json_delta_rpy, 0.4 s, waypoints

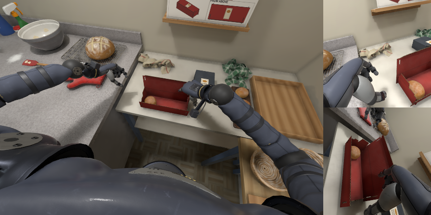R 492 -27 133, 27 -2 -96, 53 84 13, 63, tips 15 -6 125, 15 100 125, 6 44 74, -10 40 66, -21 39 60. L 511 319 152, 6 -50 -86, -99 4 -9, 29, tips 15 -16 125, 15 -77 125, 6 -44 74, -10 -40 66, -21 -39 60. Base. Camera 116 16 636, 49 12 -86, 23 -97 0

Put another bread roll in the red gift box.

{"right": {"position": {"x": 12.6, "y": -98.4, "z": 3.6}, "rotation": {"roll": -0.5, "pitch": 0.0, "yaw": 0.2}, "thumb": {"thumb_x": 0.1, "thumb_y": -0.1, "thumb_z": 0.0}, "index": {"index_x": 0.1, "index_y": -0.1, "index_z": 0.1}, "middle": {"middle_x": 0.0, "middle_y": -0.2, "middle_z": 0.2}, "ring": {"ring_x": -0.1, "ring_y": -0.1, "ring_z": -0.9}, "little": {"little_x": 0.2, "little_y": 0.0, "little_z": 0.1}}, "left": {"position": {"x": -0.1, "y": -0.1, "z": 0.0}, "rotation": {"roll": 0.1, "pitch": -0.9, "yaw": 0.0}, "thumb": {"thumb_x": -0.1, "thumb_y": -0.8, "thumb_z": 0.1}, "index": {"index_x": 0.0, "index_y": -0.1, "index_z": 0.0}, "middle": {"middle_x": 0.0, "middle_y": 0.0, "middle_z": -0.8}, "ring": {"ring_x": -0.1, "ring_y": 0.6, "ring_z": 0.0}, "little": {"little_x": 0.1, "little_y": 0.0, "little_z": 0.5}}, "base": {"forward": -0.1, "left": 0.0, "turn_left": 0.0}}
